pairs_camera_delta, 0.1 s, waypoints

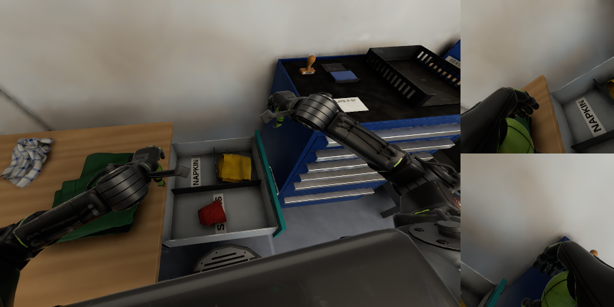R 148 -127 599, -5 30 95, -16 -94 29, 49, tips 15 15 124, 21 79 125, 4 79 125, -12 79 121, -28 81 109. L -210 50 532, -5 43 90, 24 88 -41, 75, tips 15 -2 125, 21 -93 125, 4 -92 125, -13 -92 122, -28 -93 108. Base. Head -12 54. Camera 1388, 0 -58 -81

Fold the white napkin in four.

R: position x=+0 y=+0 z=+0 rotation rx=-0.2 ry=+0.0 rz=+0.0 thumb thumb_x=+0 thumb_y=+0 thumb_z=+0 index index_x=+0 index_y=-1 index_z=+0 middle middle_x=-1 middle_y=-1 middle_z=+0 ring ring_x=+0 ring_y=+0 ring_z=+0 little little_x=+0 little_y=+0 little_z=+0 | L: position x=-36 y=-4 z=-6 rotation rx=-0.5 ry=+0.7 rz=+0.6 grip=-3 thumb thumb_x=+0 thumb_y=-2 thumb_z=-1 index index_x=+0 index_y=+2 index_z=+0 middle middle_x=+0 middle_y=+2 middle_z=+0 ring ring_x=+0 ring_y=+3 ring_z=+0 little little_x=+0 little_y=+3 little_z=+1 | base forward=+0 left=+0 turn_left=+0.0 | head pan=+0.1 tilt=+0.0
